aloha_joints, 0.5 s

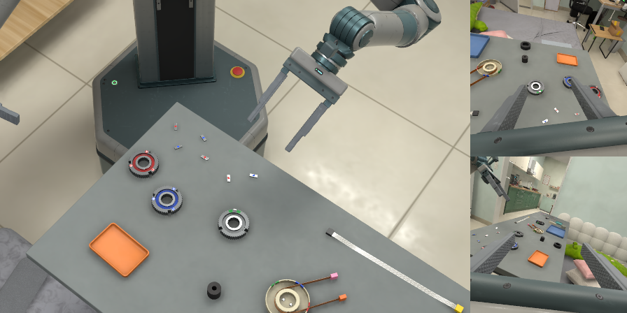R joints 18 39 26 96 109 -82 118, 603 -415 215, 55 83 -7, 83 -53 19, 128. L joints 46 44 -32 123 -111 67 26, 632 131 196, 51 -67 -54, -62 -72 30, 86. Torso joints 619. Camera 1479 -125 1483, -52 11 -84, 14 99 5
[0.808, 0.773, -0.560, 2.142, -1.931, 1.176, 0.448, 0.67, 0.308, 0.674, 0.449, 1.681, 1.906, -1.429, 2.054, 1.00, 0.619]

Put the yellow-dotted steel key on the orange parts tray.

[0.984, 0.497, -0.850, 2.039, -2.325, 1.584, 0.802, 0.58, 0.307, 0.675, 0.451, 1.681, 1.907, -1.429, 2.053, 1.00, 0.619]
